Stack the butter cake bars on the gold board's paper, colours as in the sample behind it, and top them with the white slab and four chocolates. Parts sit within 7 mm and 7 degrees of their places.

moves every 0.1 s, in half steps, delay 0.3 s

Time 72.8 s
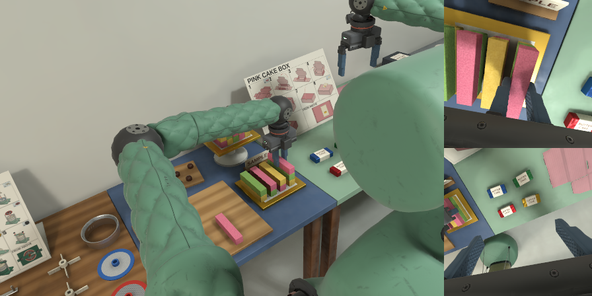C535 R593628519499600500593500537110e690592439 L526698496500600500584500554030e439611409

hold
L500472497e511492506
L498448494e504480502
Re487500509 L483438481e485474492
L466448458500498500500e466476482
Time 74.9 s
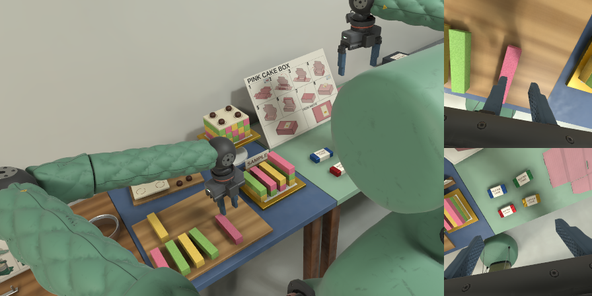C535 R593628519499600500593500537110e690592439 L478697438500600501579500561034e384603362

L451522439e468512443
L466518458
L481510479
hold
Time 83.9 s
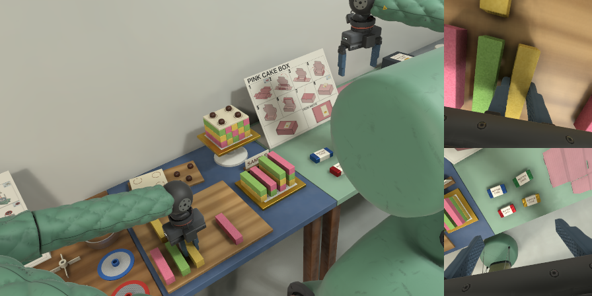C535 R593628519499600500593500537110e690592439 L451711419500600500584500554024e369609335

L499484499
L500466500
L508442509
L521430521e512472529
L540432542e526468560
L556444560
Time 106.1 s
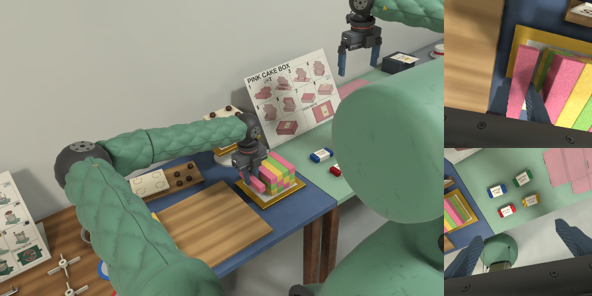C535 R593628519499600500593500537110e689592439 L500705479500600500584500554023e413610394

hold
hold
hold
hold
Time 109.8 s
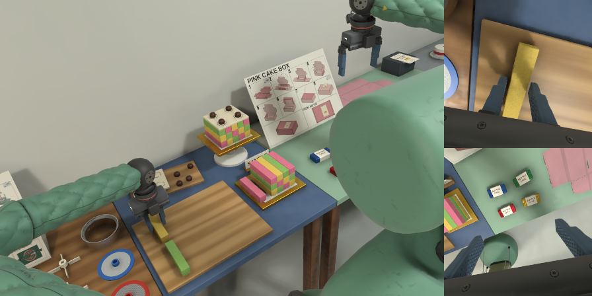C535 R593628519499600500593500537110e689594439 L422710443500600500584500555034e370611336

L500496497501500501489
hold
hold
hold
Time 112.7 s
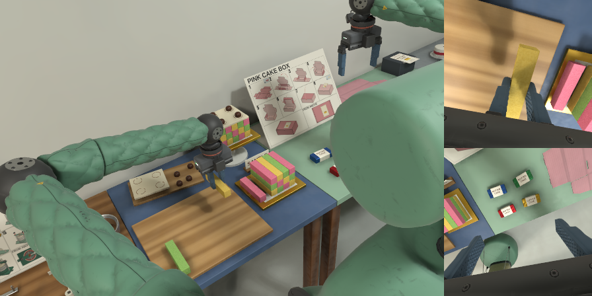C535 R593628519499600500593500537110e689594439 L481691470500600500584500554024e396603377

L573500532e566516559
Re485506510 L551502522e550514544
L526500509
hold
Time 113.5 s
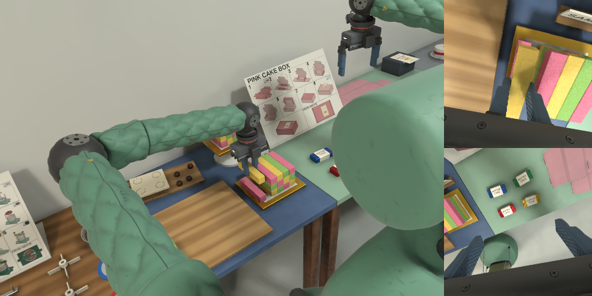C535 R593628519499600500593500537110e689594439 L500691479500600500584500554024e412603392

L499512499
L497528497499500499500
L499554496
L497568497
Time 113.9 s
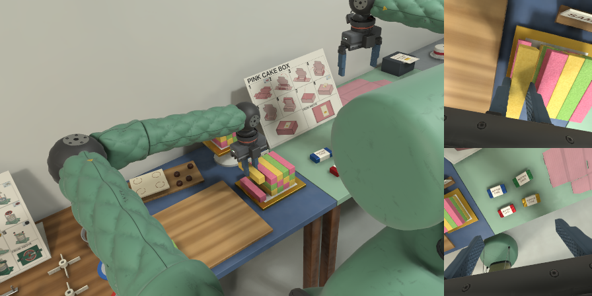C535 R593628519499600500593501537110e689594439 L500692479500600500584500554024e412604393

L500558497e519540515
Re488504511 L499526499500500500506
L500504497e511514509
Le508512506
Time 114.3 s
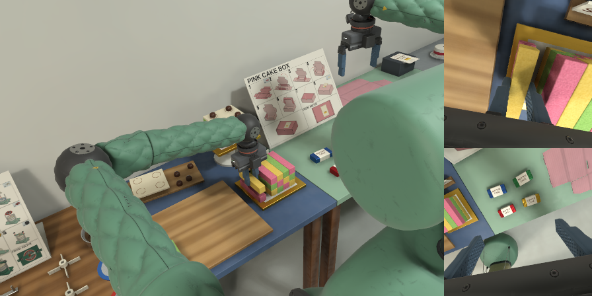C535 R593628519499600500593500537110e689595439 L500705479500600499584500554024e413611394

hold
L499498499
hold
hold
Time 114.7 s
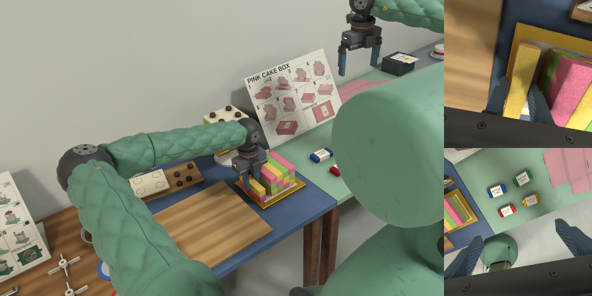C535 R593628519499600500593500537110e689594439 L500705478500600499584500554030e413611394

hold
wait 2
L499474499
L499452499
L499432499
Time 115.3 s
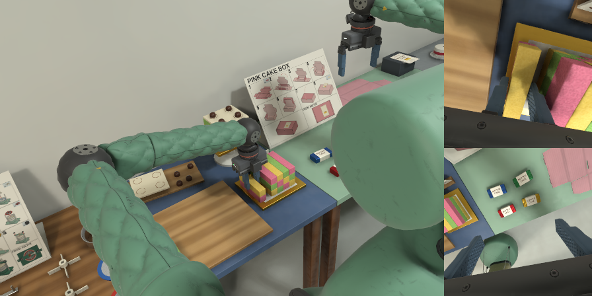C535 R593628519499600500593500537110e689594439 L500705478500600499584500554030e413611394

L498426494e501470499
L483434478
L464452457
L444478437500500500500
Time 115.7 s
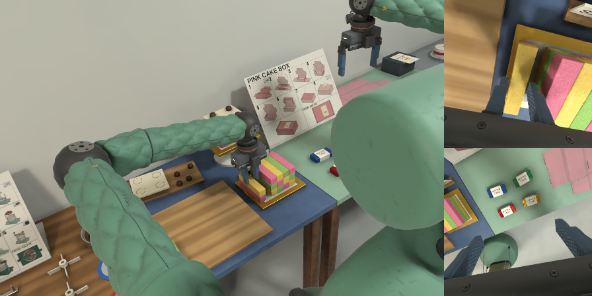C535 R593628519499600500593500537110e689594439 L500694479500600499584500554030e412605392

L433500424500502500504e441500445
L426512416e436504436
Re490498509 L427512418500500500500e439508437
L429514416e439512431
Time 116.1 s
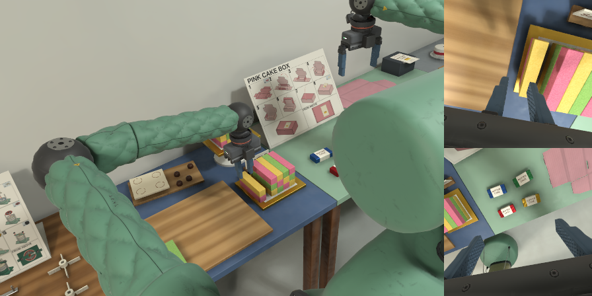C535 R593628519499600500593501537110e689595439 L492688469500600500584500554030e401601382

Re488498511 L429516416500500500500e442512428
L427518418e445516426
L429512419e448510423
Re487500509 L425518415e448516417
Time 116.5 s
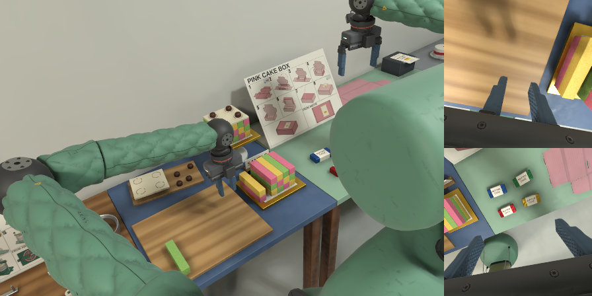C535 R593628519499600500593500537110e689595439 L477691453500600500584500554034e387602366

L426516416e451514415
L427516418500502500500e456512416
Re488504511 L429520416
L430520421
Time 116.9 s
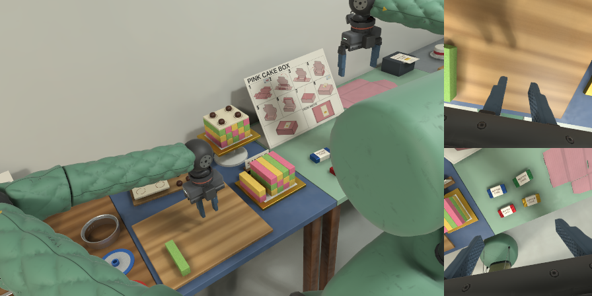C535 R593628519499600500593501537110e689594439 L461695434500600500584499554034e375603347

L435528424e470520417
L450520443
L464518460
L483512478
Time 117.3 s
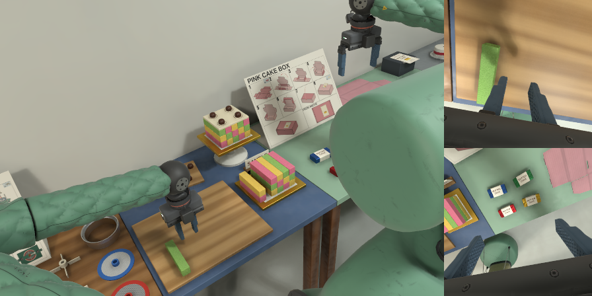C535 R593628519499600500593500537110e689594439 L448700420500600500585499553034e367606327

hold
hold
hold
hold
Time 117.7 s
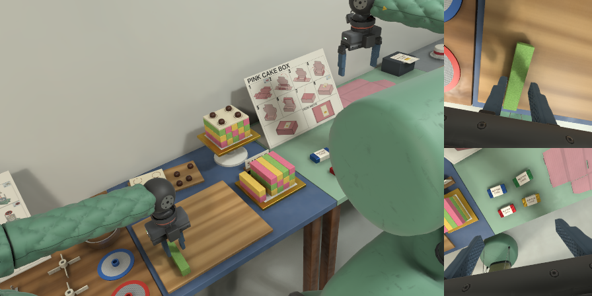C535 R593628519499600500593500537110e689595439 L442703413500600500585499553034e365608320

hold
L497522497501500501500
L497546497
L499544496
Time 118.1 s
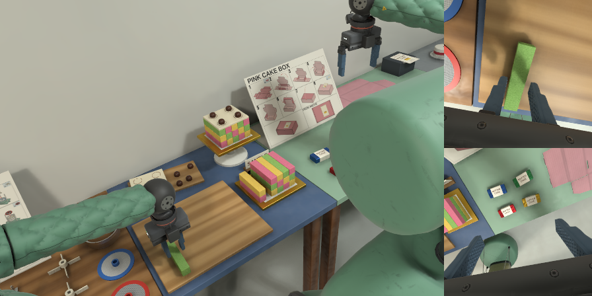C535 R593628519499600500593500537110e689595439 L442703413500600500585500553034e365608320

L500524497
L501506499500500500500
L500500497
hold
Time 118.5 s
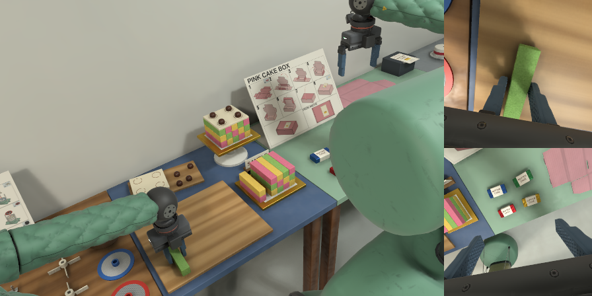C535 R593628519499600500593500537110e689595439 L442711413500600500585500553034e365611322

L500498497500500500489
hold
hold
L499498499
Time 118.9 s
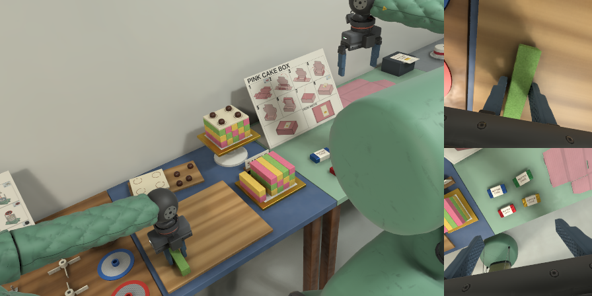C535 R593628519499600500593500537110e689595439 L442711413499600500585500553034e365611322

hold
hold
L500484497e502490509
L501466499e502482509
Re488498511 L509442510e509476516
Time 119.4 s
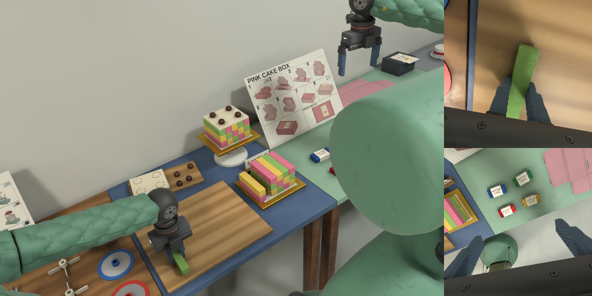C535 R593628519499600500593500537110e689595439 L442711413499600500585500553023e365611322

L521432524e509474532
L540434542e519478558
L554440561e530474585
L566464572e540484606
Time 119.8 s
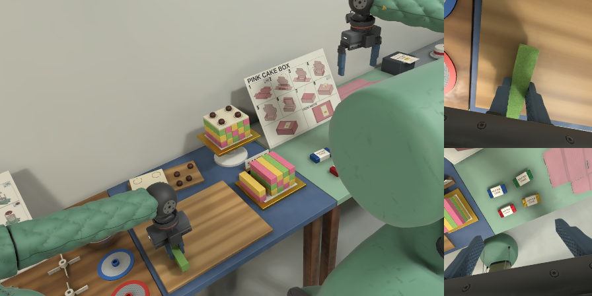C535 R593628519499600500593500537110e689594439 L443704414499600500585500553023e366607324

L573476582e548492615
L576488583e554500615
L576488583e557502610
L574486581501498499500e561502606
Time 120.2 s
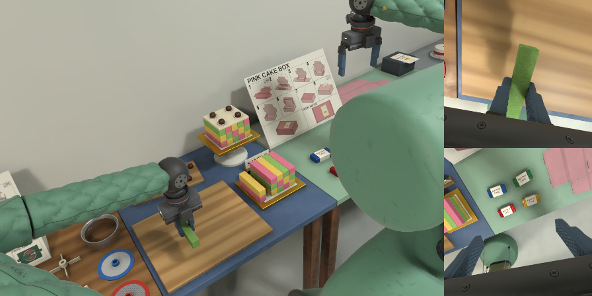C535 R593628519499600500593500537110e689594439 L455694427499600500585501553023e373602342

L574488581e567504603
L574488581
L576490583
L574488581e575510591
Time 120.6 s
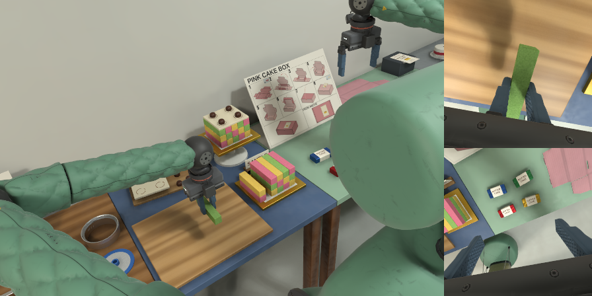C535 R593628519499600500593500537110e689594439 L470692445500600500584501554023e384601362

L576492583e581510591
L573492582e583512585
L567494576e580516576
L553500560e567522561
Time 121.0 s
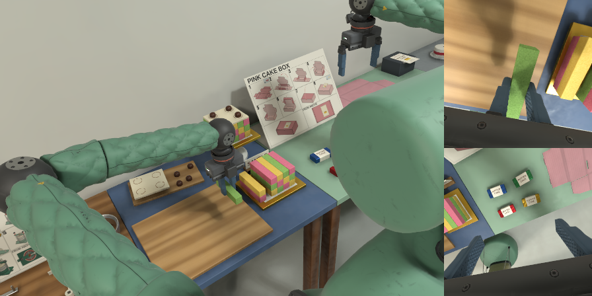C535 R593628519499600500593500537110e689594439 L488690464500600500584500554023e399602380

L538498543e551516546
L519502518
hold
hold
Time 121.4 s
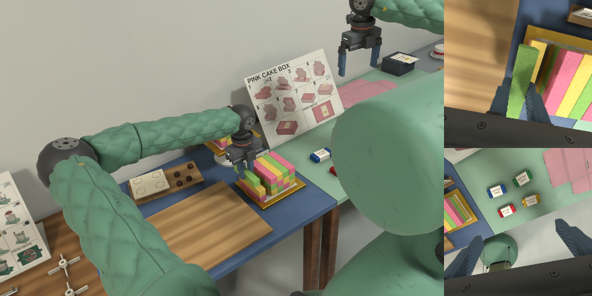C535 R593628520499600500593501537110e689594439 L499690477500600500584501554023e411603392

hold
hold
hold
L499522499500498500500
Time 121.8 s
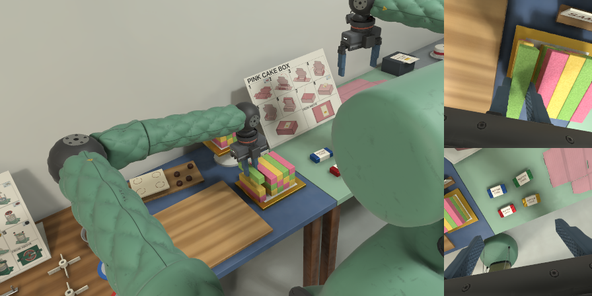C535 R593628519499600500593500537110e689593439 L500691479500600500584500554023e412603393

L499544499
L497540497
L499518499500500500507
hold
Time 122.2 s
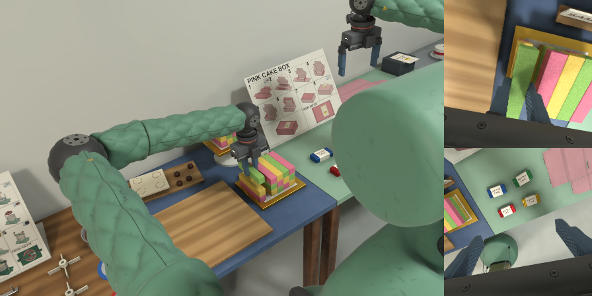C535 R593628519499600500593501537110e689593439 L500696479500600500584500554023e412606393

hold
hold
hold
hold
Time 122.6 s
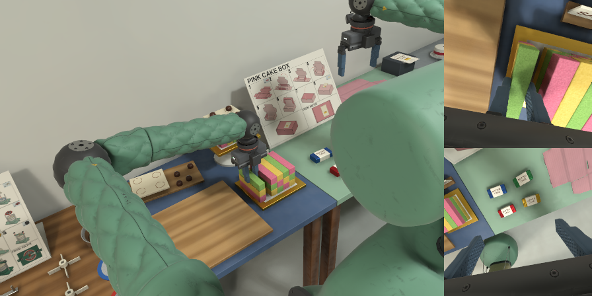C535 R593628519499600500593500537110e689593439 L500698479500600500584500554030e413608393

L499468496
L496442496501500499500e501478499
L488444489505500493500e484484485
L477468480508500488500e464504471
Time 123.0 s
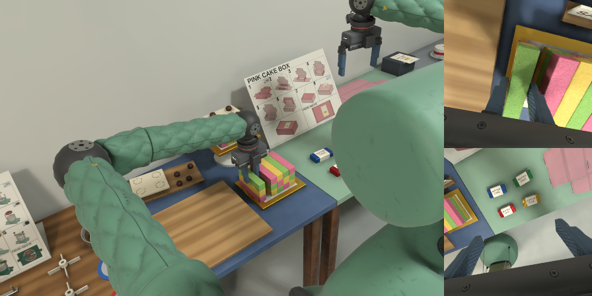C535 R593628519499600500593500537110e689593439 L500695479500600500584500554030e412607393

L466486477510500484500e451520460
L463494476513500481470
L470504478510500484500
L480498486506500489500
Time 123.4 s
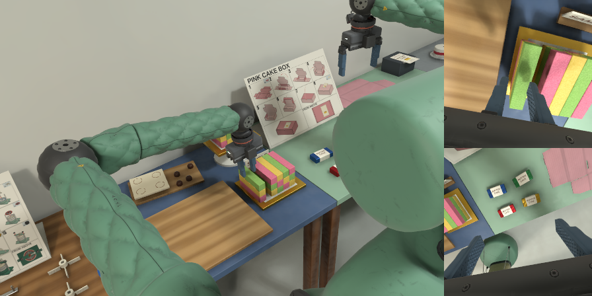C535 R593627519499600500593501537110e689593439 L496688476507600505584492554030e405604386

L492500491
hold
hold
hold
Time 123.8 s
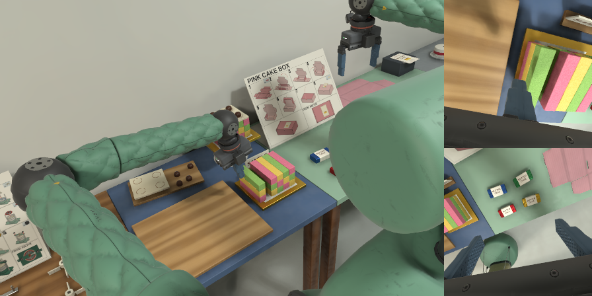C535 R593628519499600500593500537110e689594439 L492690473515598510583482554000e397608379

hold
hold
hold
L500498497
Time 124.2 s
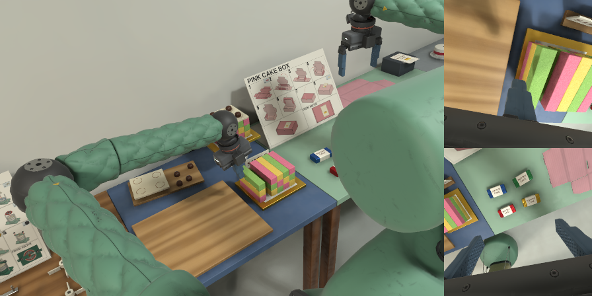C535 R593628519499600500593500537110e689594439 L492690473515598509583482554000e397608379

hold
L500502497
L500524497
L501550499
L503576500
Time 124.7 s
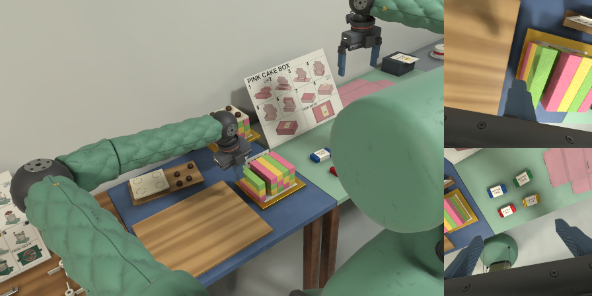C535 R593628519499600500593500537110e689594439 L492690473515598509583482554000e397608379

L504588502e521550521
Re488500511 L506576500e520542522
L507550502
L510524505
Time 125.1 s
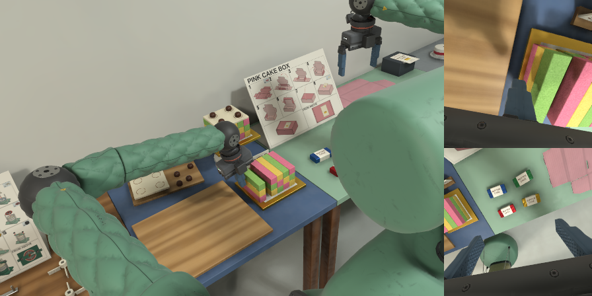C535 R593628519499600500593500537110e689594439 L493704474515598509583483554000e399616381

L514502507
L517496507
L518498508
L519496513
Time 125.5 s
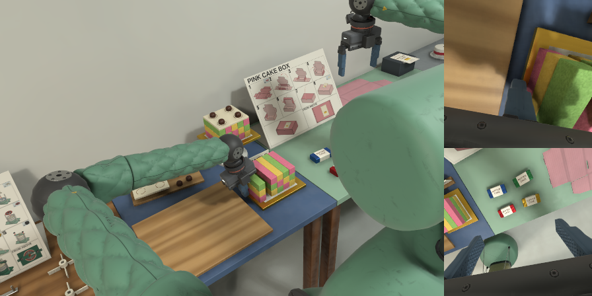C535 R593628519499600500593500537110e689594439 L495711475515598509583483554000e401619383

L519498513
L516498510
L512496505
hold
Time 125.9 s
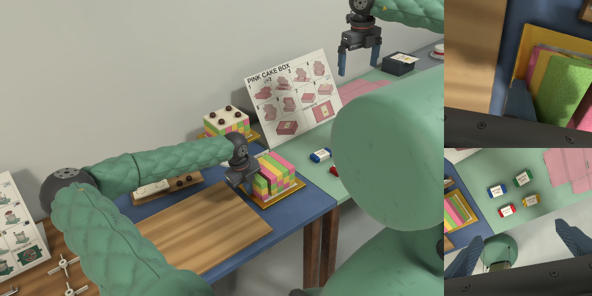C535 R593628519499600500593500537110e689594439 L499711478515598509583483554000e405620386

L501496499
hold
hold
R477506486500500500460 L492494494e504502504
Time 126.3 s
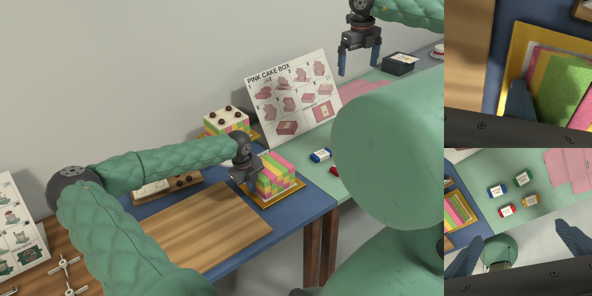C535 R593628519499600500593500537110e689594439 L500711479515598509583483554000e406620388

R453514474500500500460e473506521 L486488491e499498499
R424526463499500501460e461502529 L486464491e496488496
R406526457500500503460e454496533 L495432494e499472499
R400540453500500503460e445512538 L498412494e500466500
R396536458498498504460e438512541 L496400498e500460500
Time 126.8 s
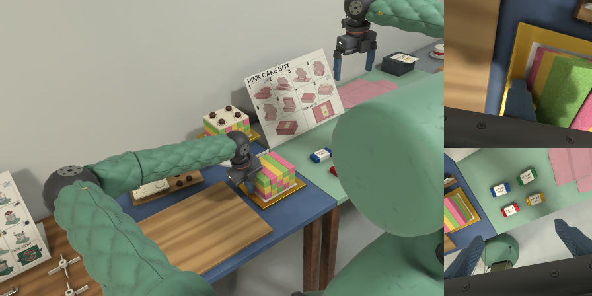C535 R582632515499600500593501537076e686594441 L499707478515598510583482554000e404617386

R396536464498498504460e432510544 L484416500
R393538466498500504471e425512545 L466446501500502500500
R391538471e419514545 L439474503
R390536475500500503500e414514544 L419490508500504500500
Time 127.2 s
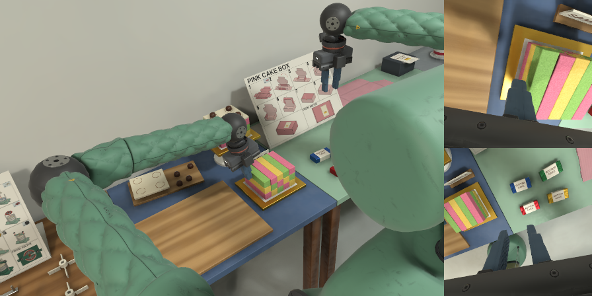C535 R564639508497600499593503538007e677595447 L497691478515598510583482553000e402608384

R389534477498500504500e412516543 L410502507500504500500
R393534482e410518540 L412506506500504500500
R393536485498498504500e404520539 L415506506500504500500
R392536486e399522536 L413506507500504500500
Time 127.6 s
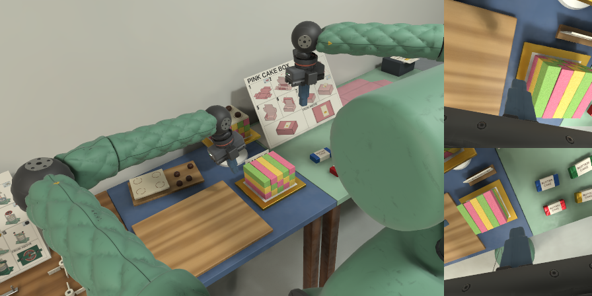C535 R542647503495600498593505537000e662597455 L483688479515598509584482552000e396607378

R391534492500500503500e396522533 L412504509500504500500
R390538493500500503500e392528529 L410510504500504500500
R390534496498500504500e389526526 L410504507501504501500
R390538496498500504500 L412508506501504501500
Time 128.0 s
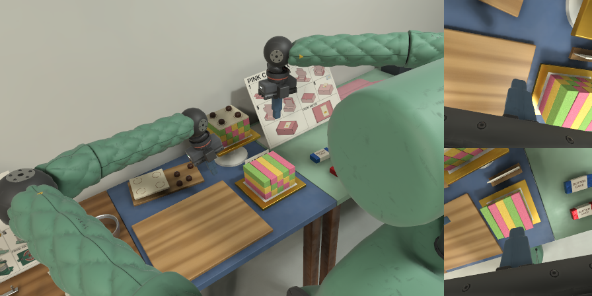C535 R517656501493600497592508538000e644600462 L463691481516598508585482549000e390610371

R391532500 L413502507
R392534502501500504500 L415508506500504500500e492518491
R392536502 L413508507500504500500e496514493
R395534505500498506500 L416506507500504500500
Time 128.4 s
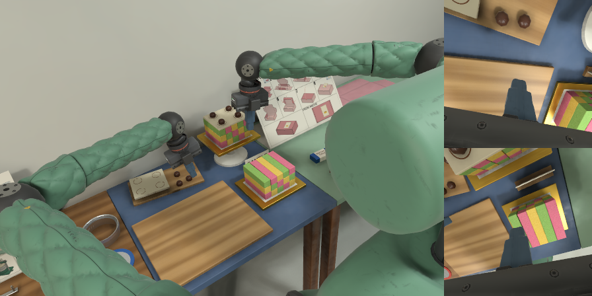C535 R497663501491600496592510538000e624603466 L447692483516598508587482547000e386612365

R392538505 L413508507501504501500
R393536506498500504500 L414508509501504501500
R392536507 L414506509501504501500e505520506
R396538509501500504500 L416508507500504500500e506518510
